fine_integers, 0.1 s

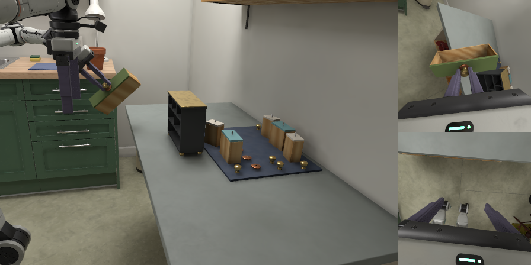R 430 -97 260, 0 0 -100, 0 -100 0, 128. L 486 369 199, 67 21 -71, 74 -6 67, 23. Base. Camera 574 -951 497, 23 91 -36, 97 -22 6
42963,-9706,26022,-31408,14,-22,12800,48558,36934,19868,18350,18664,9428,2326,0,0,0

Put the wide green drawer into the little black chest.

42972,-9724,26016,-31399,13,-18,12800,50717,33009,17499,20865,15164,11276,1169,-1,1,0
